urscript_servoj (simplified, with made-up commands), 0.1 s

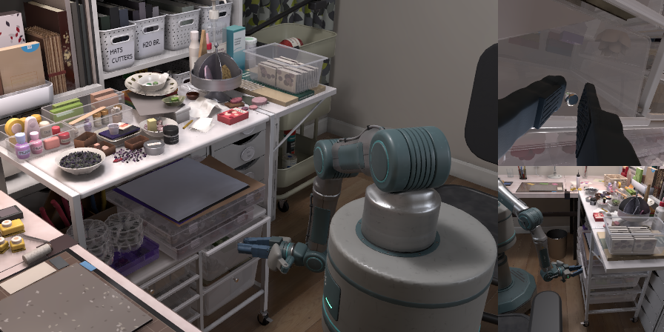R joints 80 110 63 -57 -79 8, 335 -542 90, 91 -40 -13, 40 91 5, 18. Torso joints 98. Camera 394 1039 1185, -4 -89 -45, -100 4 2
servoj([1.3931, 1.9205, 1.1074, -0.9980, -1.3754, 0.1453])
rq_move(204)
set_torso([0.098])

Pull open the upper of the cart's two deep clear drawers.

servoj([1.3844, 1.9243, 1.0880, -0.9966, -1.3696, 0.1586])
